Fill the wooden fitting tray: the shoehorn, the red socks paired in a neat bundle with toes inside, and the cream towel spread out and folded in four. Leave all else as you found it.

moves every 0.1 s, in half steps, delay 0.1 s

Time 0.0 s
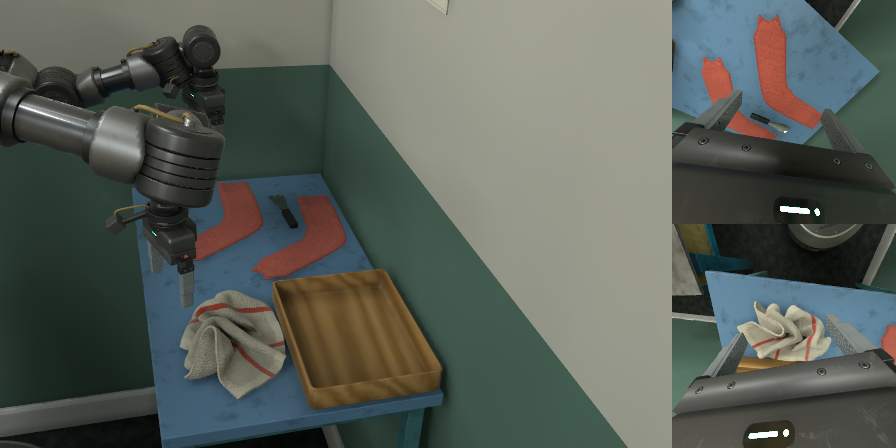C531 R438706530500600500442500582110e455617476 L437690642500600500442500582110e365659626

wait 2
L504498506505504497500
L512494514513508494500
L522490522523514488500
L532486525530522485500
L539480527538530481500
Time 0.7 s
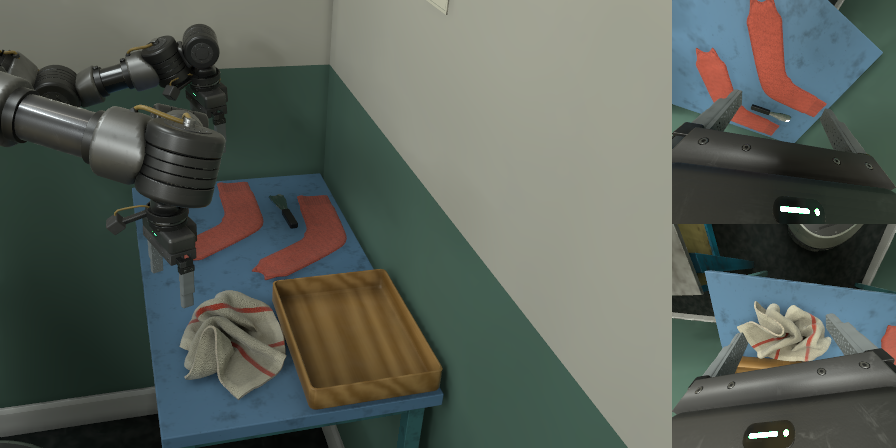C531 R439706530500600500442500582110e455617476 L442688646508599514451492586110e365660628

L547476524543536478500
L551478510548546476500
L554482494550556476500
L553488473549564480500
L557488447550576482500e488492544
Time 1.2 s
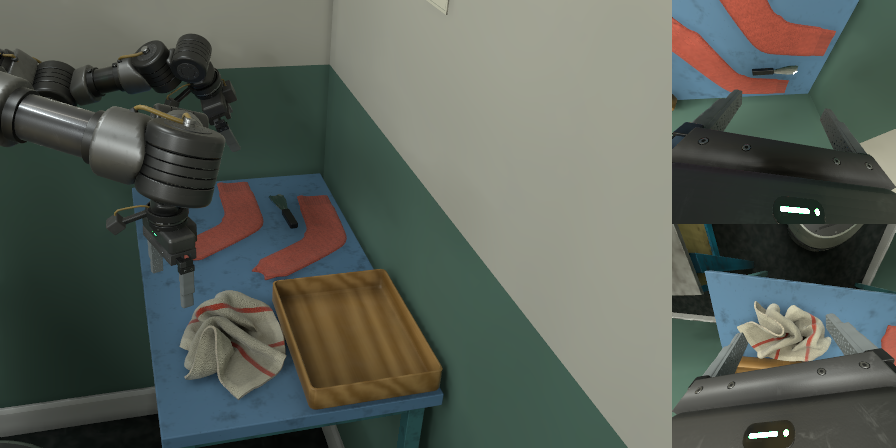C531 R439706530500600500442500582110e455617476 L455683647539582542486460591110e361661637

L566472418553592486500e501470549
L570454392559608492500e516446547
L561454377565618500500e526428544
L534480376566620509500e526418544
L498516396565614519500e522416543
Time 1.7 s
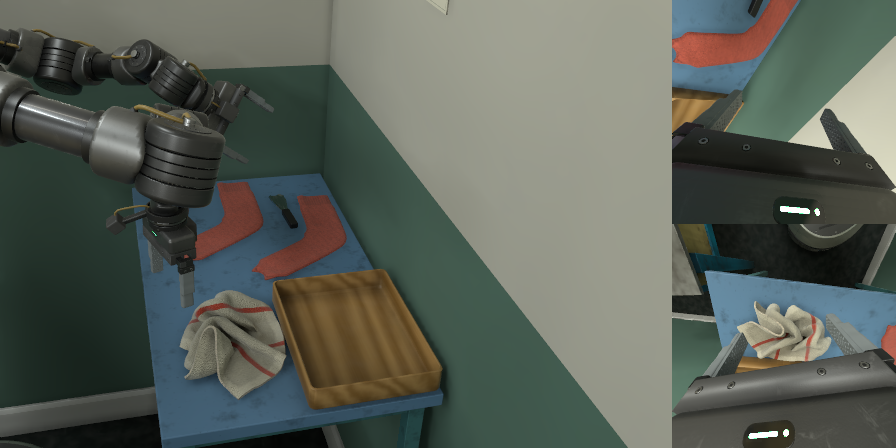C531 R439706530500600500442500582110e455617476 L470675620577560523551422537110e365647649

L464548430564606531500e518414542
L436570471561594539500e513416538
L415580508557584546500e510414533
L400580541551572550500e504418533
L396568569544558552500e502426526
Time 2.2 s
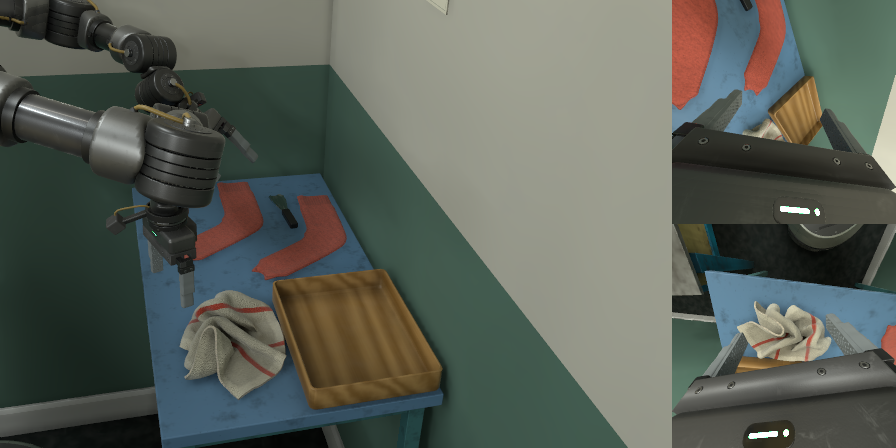C531 R439706530500600500442500582110e455617476 L453693614560580500568449448110e367626658

L395554586538546552500e502430520
L402536590531534548500e498438518
L414522584526524542500e498450512
L428510573521518534500e500460506
L447502554515512526500e501468503
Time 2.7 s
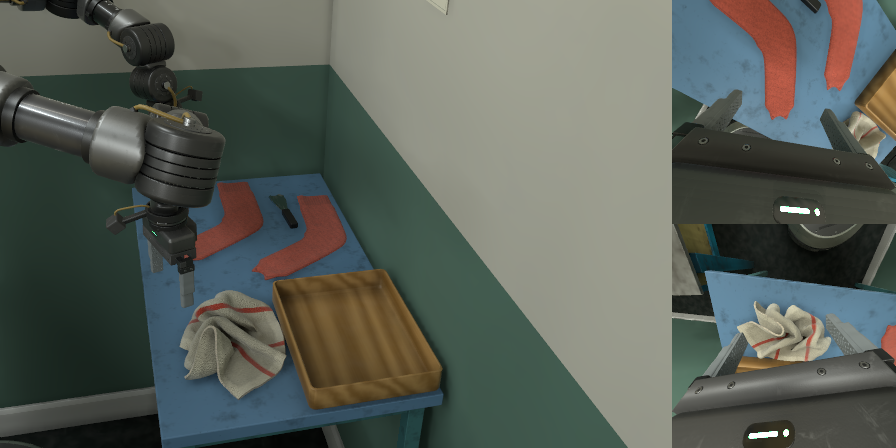C531 R439706530500600500442500582110e455617476 L427702637525596512559495419110e367612663

L466498533507506517500e499480504
L484498516504502508500e499492502
Le500494500
hold
hold
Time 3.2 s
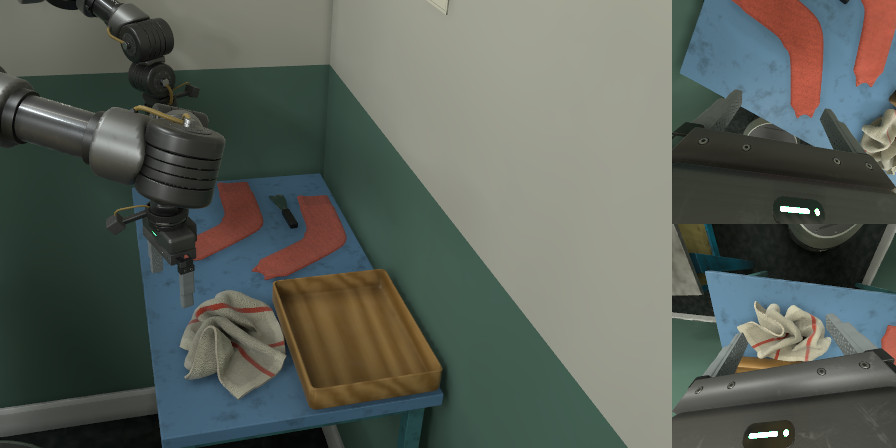C531 R439706530500600500442500582110e455617476 L424702640520597514558500418110e367609663

hold
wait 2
R500498500
Re500504500 Le500504500
Re501506498 Le499506502
Re501508498 Le499506502
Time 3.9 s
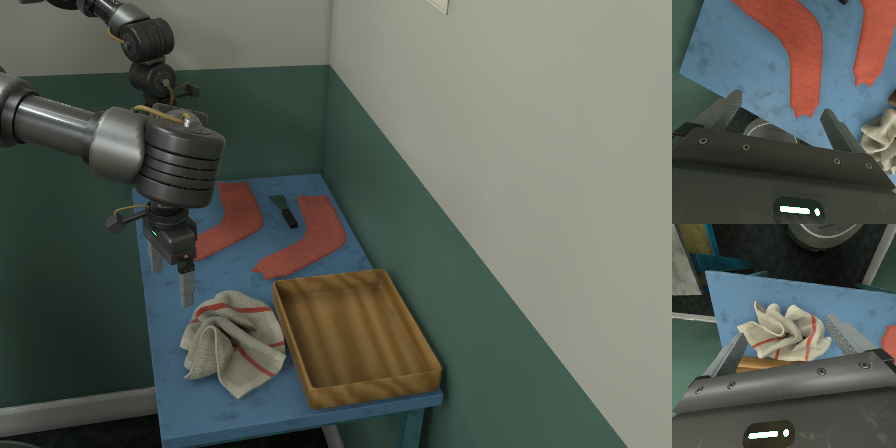C531 R438706530500600500442500582110e455618476 L424702640520597514558500418110e367610663

Re502506501 Le499506502
L500498500
R498498499e501510498 Le497508501
Re501512498 Le499508502
Re501516498 Le497514501
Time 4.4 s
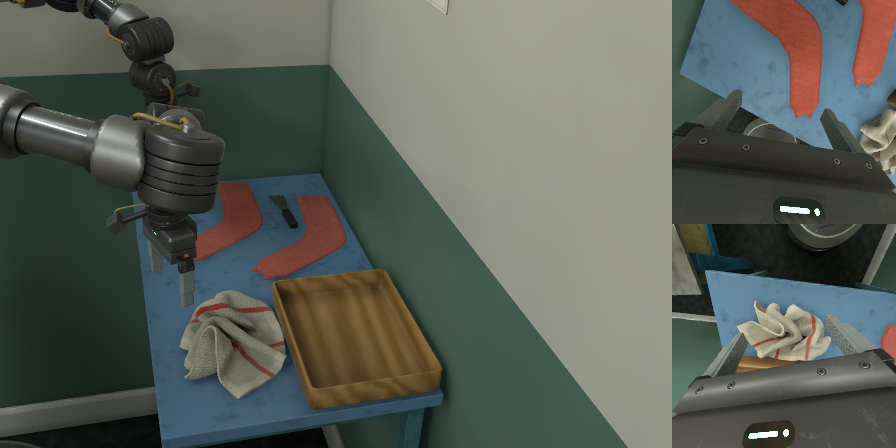C531 R438706530500600500442500582110e455620475 L424702640520597514558500418110e366612664

Re503512499 Le497510501
Re501512498 Le497510501
Re501514498 Le497512501
Re501510498 Le497512501
Re500506500 Le498514499
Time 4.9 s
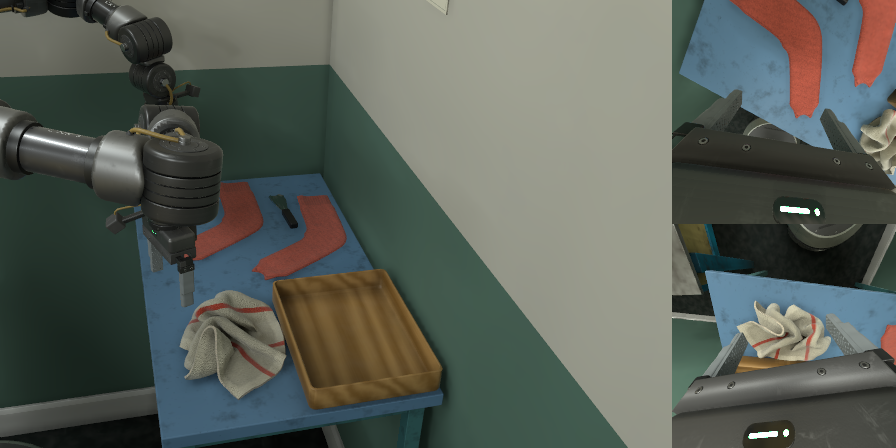C531 R438706530500600500442500582110e455624475 L425702640520597514558500418110e365615665

Re500502500 Le496512501
Re498502499 Le496512501
Re498502499 Le496512499
Re496502499 Le496512499
Re497504497 Le496514499
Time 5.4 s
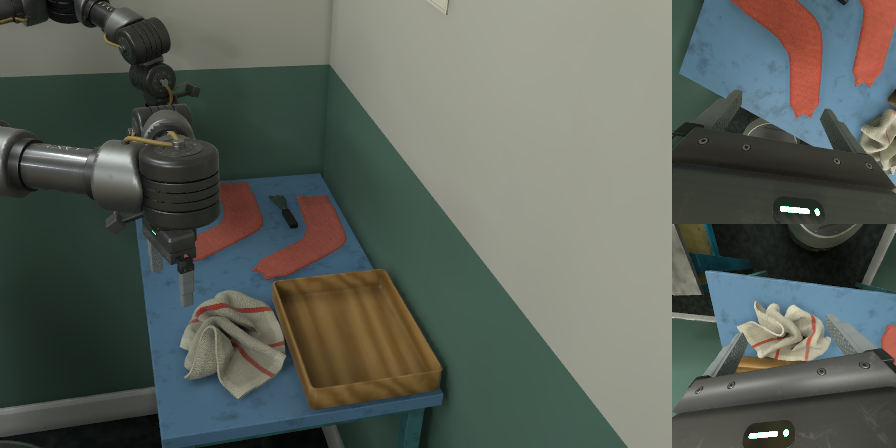C531 R438706530500600500442500582110e455624474 L425702640520597514558500418110e364618665

Re494504498 Le496512499
Re494504498 Le494512498
Re493506496 Le495514496
Re491506495 Le495516496
Re491506495 Le495516496
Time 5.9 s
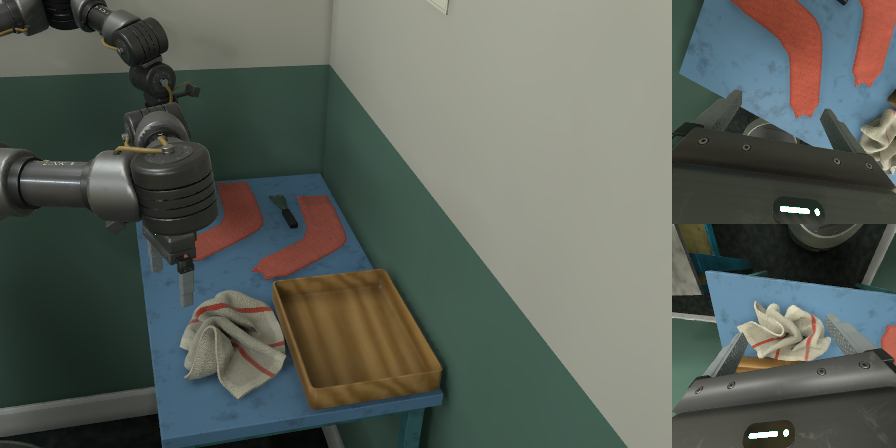C531 R438706530500600500442500582110e453626473 L425702640520597514558500418110e363621664

Re490506497 Le495516496
Re490508497 Le495514496
Re489508496 Le496514494
Re489508496 Le494516494
Re487508496 Le494516494
